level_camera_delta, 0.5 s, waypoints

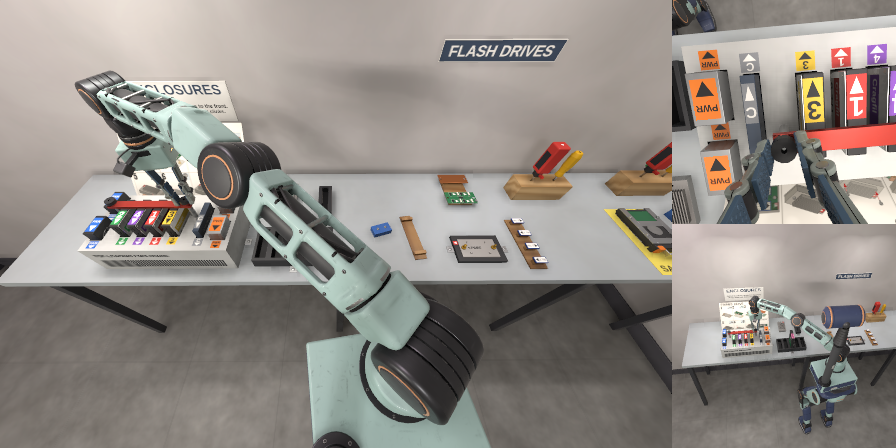R -436 495 474, 0 100 0, -98 0 -18, 26. Base. Head -9 53. Camera 690, 0 79 61, 100 0 0

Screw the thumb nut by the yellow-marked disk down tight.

R501500501500570499474 B500500500
